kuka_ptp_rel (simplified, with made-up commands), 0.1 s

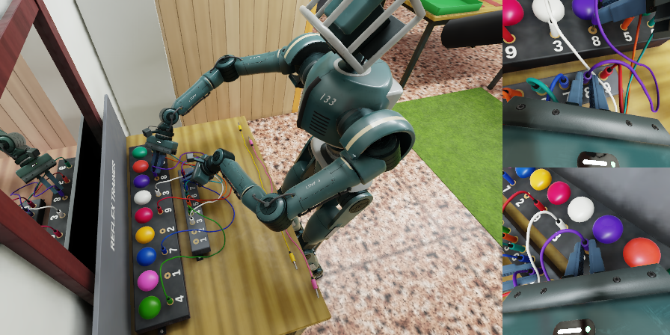R joints 68 36 -87 63 -69 34 -45, 644 -161 82, 44 57 -69, 79 -61 0, 11. L joints 62 7 -94 81 -162 56 71, 538 -102 60, 66 -31 -68, -42 -91 1, 12. Torso joints 440. Base. Camera 511 611 930, -20 -61 -76, -96 29 2

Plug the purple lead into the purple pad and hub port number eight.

R: GRIP(0.2)
L: GRIP(0.3)
